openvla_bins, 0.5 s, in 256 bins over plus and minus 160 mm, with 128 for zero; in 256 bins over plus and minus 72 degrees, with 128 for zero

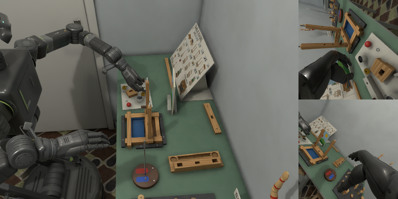R -198 165 839, 37 50 79, 79 -61 1, 96, tips 15 -12 123, 21 106 124, 4 106 125, -13 107 122, -28 104 102. L -52 -74 1381, 61 37 71, -27 -74 61, 22, tips 15 -28 125, 24 -66 125, 7 -65 125, -10 -40 66, -22 -39 60. Base. Camera 1021, 0 -71 -71

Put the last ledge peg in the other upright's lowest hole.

128 128 128 128 128 128 255 128 128 128 128 128 128 128 128 128 128 128 128 128 128 128 134 101 158 110 98 134 62 128 129 127 128 128 128 128 128 128 128 128 128 128 128 128 128 128 128
